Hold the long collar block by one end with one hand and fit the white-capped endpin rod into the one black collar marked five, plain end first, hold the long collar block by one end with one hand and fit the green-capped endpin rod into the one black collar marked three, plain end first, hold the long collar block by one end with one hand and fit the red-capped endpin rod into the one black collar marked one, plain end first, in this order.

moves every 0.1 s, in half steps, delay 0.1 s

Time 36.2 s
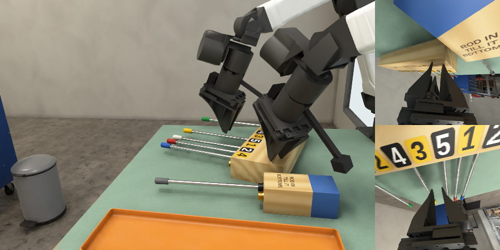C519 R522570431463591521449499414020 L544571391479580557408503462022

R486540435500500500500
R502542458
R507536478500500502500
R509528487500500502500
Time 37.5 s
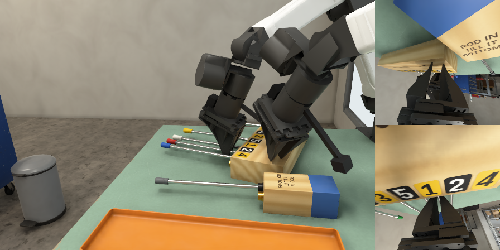C519 R521580419463591520449499414007 L544571391479580557408503462022

R487492505499502506500
R465484517499504513500
R444480524496504517500
R427476532494504520500
R417474539493504522500
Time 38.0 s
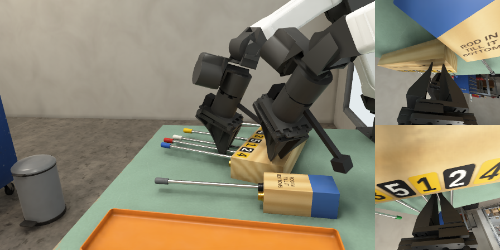C519 R518580421461590519448496414007 L544571391479580557408503462022

R411472540493504524500
R409470542492504525500
R409470542492504525500
R421474538490502519500
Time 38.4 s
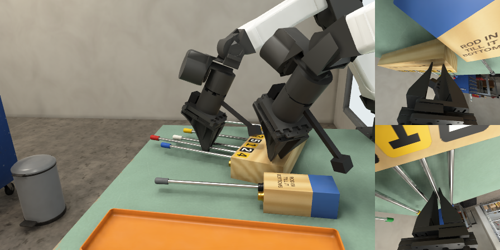C519 R508580427457589514449488415007 L544571391479580557408503462022

R439482529490500511500
R454488521489498505500
R464490515489498505500
R470490513493498506500
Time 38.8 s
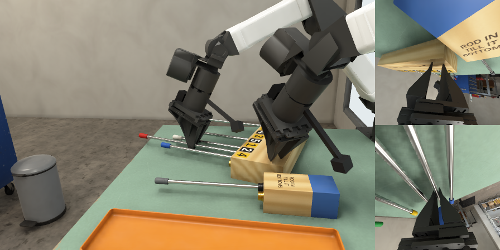C519 R500580432455589508449482416008 L544571391479580557408503462022

R476488512495498505500
R481490507
R486492503
hold
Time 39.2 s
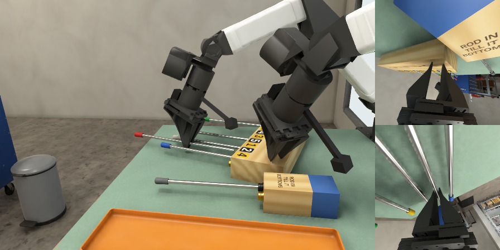C519 R497579433454589505450479416007 L544571391479580557408503462022

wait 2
R492476500499500504500
R493458504499500506500
R496442517501500506500
R503432530505500503500
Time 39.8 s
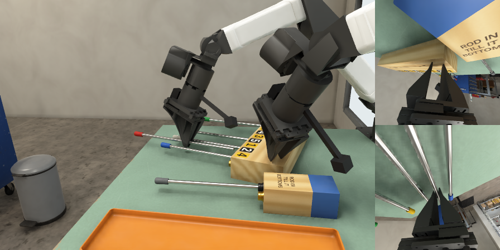C519 R497578434454589505450479416007 L544571391479580557408503462022

R515442552509500502500
R524460572513502501500
R529474586515502501500
R530480590514500499500
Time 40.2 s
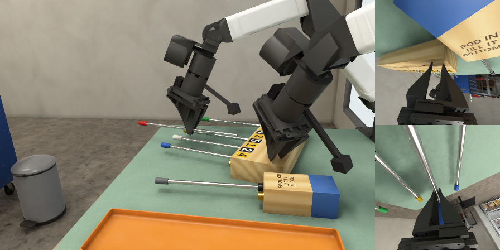C519 R500572440457590508449483416007 L544571391479580557408503462022

R532486591514500499500
R530490591514500499500
R528500584514500499500
R521510571512500499500
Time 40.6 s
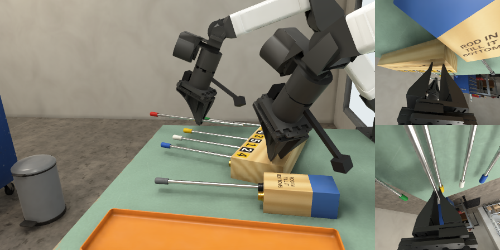C519 R507572459460590517448494415007 L544571391479580557408503462022

R513526546508500500500
R504532524504500501500
R498520509503500505500
R493504498
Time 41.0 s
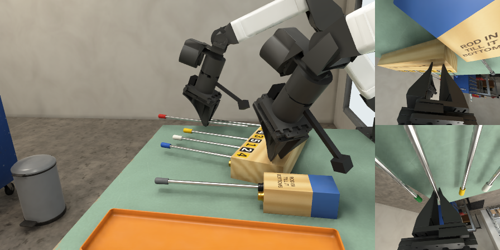C519 R512578468464591521448499414007 L544571391479580557408503462022

R499496494
R504492491
R504488491501500506500
R501484494
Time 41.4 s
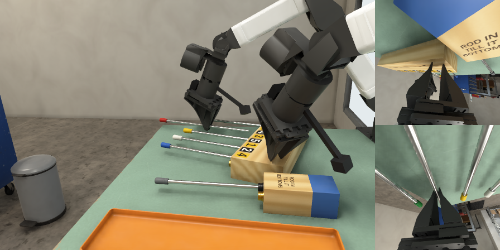C519 R512580466463591522448500414007 L544571391479580557408503462022

R494482499
hold
hold
hold
R497484497
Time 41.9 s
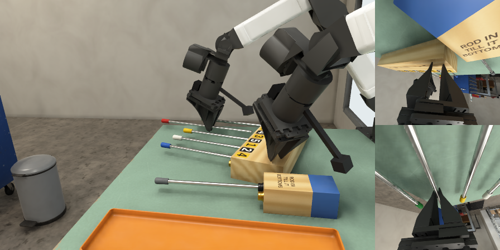C519 R514580466463591521449499414007 L544571391479580557408503462022

R502484493
R506484492
R505484495
R503484495
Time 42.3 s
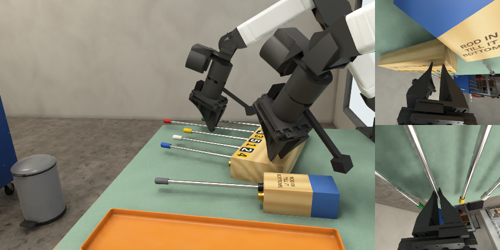C519 R516580464463590521449499414007 L544571391479580557408503462022

R503486495
R503486495
R505486495
R520492487500498500500
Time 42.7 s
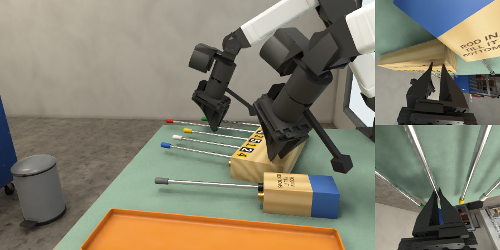C519 R518580463462590522448499414007 L544571391479580557408503462022

R536498477497498495500
R552504469495498489500
R555502472495498489500
R548504478495498489500
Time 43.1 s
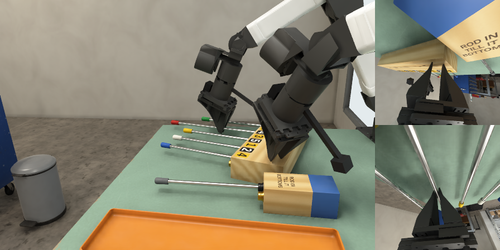C519 R523580460464591521449499414007 L544571391479580557408503462022

hold
L562628407449498467500
hold
R528502487 L559628403
R540504480
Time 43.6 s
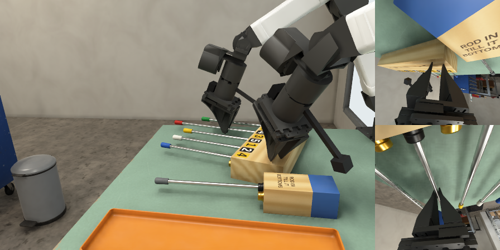C519 R525581459465591520449499414007 L544571391479580557408503462022

R555504472497498488500
R564504466498498490500
R566504466
R566504466496498493500
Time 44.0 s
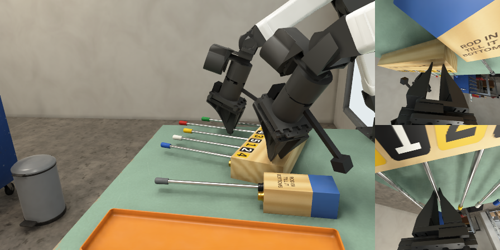C519 R529580457465591521449500414007 L544571391479580557408503462022

R562504469497498495500
R557504472
R548504476499498494500
R537504483
